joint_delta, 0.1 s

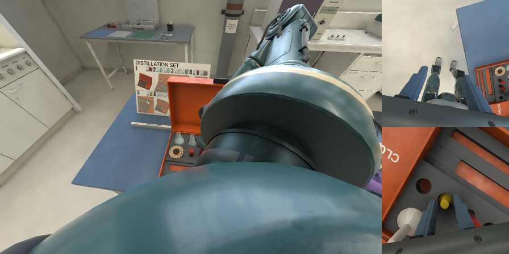R joints -28 104 -26 136 -108 50 66, 156 -345 50, -24 7 -97, 29 96 0, 29. L joints 126 34 -89 109 -60 99 -103, 360 104 433, 9 1 -100, 0 -100 -1, 60. Torso joints 497. Base. Head -55 50. Camera 74 -63 571, 37 -53 -77, -82 -57 0

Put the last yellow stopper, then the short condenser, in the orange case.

R506510495505506494501500 B500500500
